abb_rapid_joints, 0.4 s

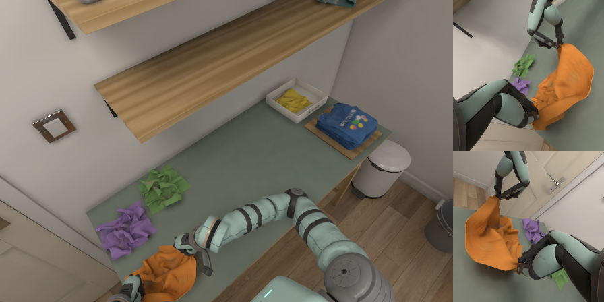R joints 59 36 -46 125 76 -107 79, 432 -17 920, 0 1 -100, 81 59 0, 0, tips 12 27 105, 19 37 104, 3 39 104. L joints 123 70 -128 136 49 -43 101, 424 147 920, 0 0 -100, -87 50 0, 0, tips 13 -30 104, 17 -37 103, 4 -39 106. Torso joints 216. Base. Camera 132 4 1720, 52 -34 -78, -62 -78 -7
T_ROB_R: MoveAbsJ [58.6,35.5,-46.4,124.9,75.8,-107.3,78.8], vmax, fine, tool0;
T_ROB_R: g_MoveTo 0.0;
T_ROB_R: Set_thumb [12.1,26.7,104.6];
T_ROB_R: Set_index [19.0,36.7,103.6];
T_ROB_R: Set_middle [3.4,38.7,103.9];
T_ROB_L: MoveAbsJ [122.9,69.5,-128.0,136.4,49.1,-42.6,101.1], vmax, fine, tool0;
T_ROB_L: g_MoveTo 0.0;
T_ROB_L: Set_thumb [12.6,-29.6,103.9];
T_ROB_L: Set_index [16.6,-36.6,103.5];
T_ROB_L: Set_middle [3.8,-38.6,105.5];
Set_torso [216.1];
Set_base [0.0,0.0,0.0];

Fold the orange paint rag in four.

T_ROB_R: MoveAbsJ [61.8,43.7,-40.4,127.9,87.1,-108.3,78.2], vmax, fine, tool0;
T_ROB_R: g_MoveTo 0.4;
T_ROB_R: Set_thumb [13.5,38.5,101.3];
T_ROB_R: Set_index [16.8,31.0,101.1];
T_ROB_R: Set_middle [3.6,37.8,104.0];
T_ROB_L: MoveAbsJ [131.3,68.0,-124.3,138.3,64.4,-47.2,101.1], vmax, fine, tool0;
T_ROB_L: Set_thumb [13.5,-38.9,100.9];
T_ROB_L: Set_index [16.6,-31.7,101.1];
T_ROB_L: Set_middle [3.7,-35.6,103.5];
Set_torso [217.2];
Set_base [0.0,0.2,0.0];
